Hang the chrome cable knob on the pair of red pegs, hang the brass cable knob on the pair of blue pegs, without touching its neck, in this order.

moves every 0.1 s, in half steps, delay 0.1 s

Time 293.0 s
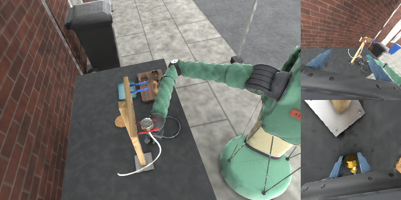C550 R472753379473596499406474523038e524715500 L566600237414525544541484590110e689686217

hold
hold
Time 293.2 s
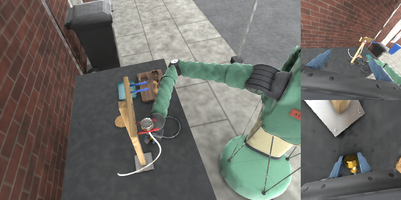C550 R472753380473596499406474523038e524715500 L566600237414525544541484590110e689686217

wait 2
R507476501
R511452500499500501500
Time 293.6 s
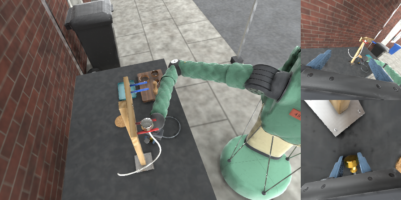C550 R472753380473596499406474523038e524715500 L566600237414525544541484590110e689686217

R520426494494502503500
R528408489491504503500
